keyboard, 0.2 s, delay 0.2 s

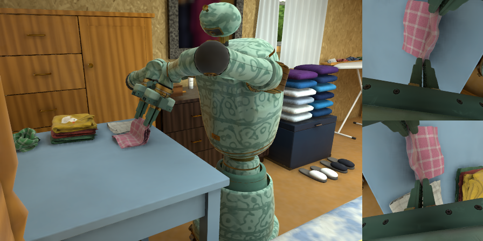R -175 306 1045, -36 88 -32, -77 -47 -44, 4. L -127 308 958, -44 88 -16, 77 47 44, 5. Base. Camera 1204, 0 30 95, 100 1 0

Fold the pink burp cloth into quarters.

R> d12 f12 w7 i1 l1 x4 L> d12 f13 w7 i1 l1
